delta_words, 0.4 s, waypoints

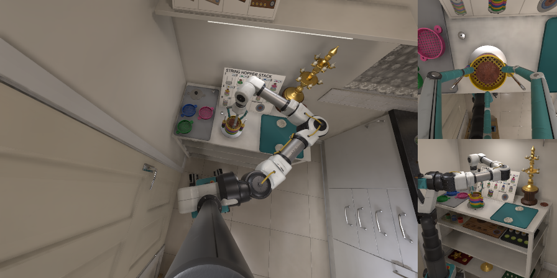R 173 867 441, 0 100 0, 74 0 -68, 76, tips 0 -44 199, 39 23 200, -39 22 199. Base. Camera 1016, 0 94 33, 100 0 0

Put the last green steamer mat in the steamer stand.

R left 24 up 79 ccw 4 open 24t500485500i511506500m488507500 B500500500
